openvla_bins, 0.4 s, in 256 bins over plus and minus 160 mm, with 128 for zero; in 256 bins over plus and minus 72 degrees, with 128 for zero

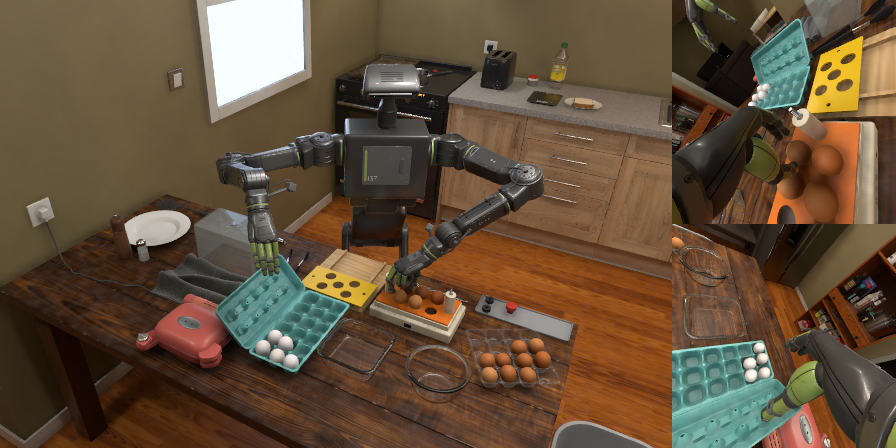R -183 96 1489, 1 86 52, 29 49 -82, 96, tips 15 -12 123, 21 106 124, 4 106 125, -13 107 122, -28 104 102. L 205 198 1657, -13 90 42, 97 3 22, 44, tips 15 -17 124, 23 -76 126, 6 -76 126, -10 -41 65, -21 -39 59. Base. Camera 1910, 1 -86 -52

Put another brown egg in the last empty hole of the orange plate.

128 128 128 128 128 128 255 128 128 128 128 128 128 128 128 128 128 128 128 128 128 128 132 70 91 128 126 127 115 128 128 128 128 128 128 128 128 128 128 128 129 128 128 128 128 128 128
